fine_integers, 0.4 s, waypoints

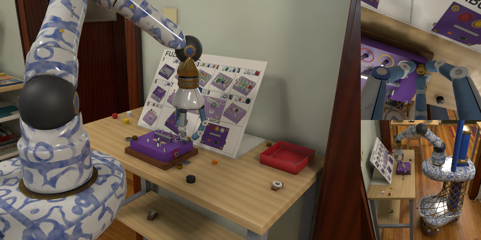R 451 -50 59, 0 0 -100, -22 -97 0, 21, tips 0 -19 147, 16 9 147, -16 9 147. Base. Camera -272 -591 432, 74 58 -34, 62 -78 0
45060,-4996,5947,31185,-3515,5,2121,0,-1851,14668,1629,896,14656,-1620,934,14701,0,0,0

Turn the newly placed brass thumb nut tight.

45052,-5008,5956,31182,-3538,7,0,0,234,13768,-723,-436,13360,859,-480,13294,33,-30,0
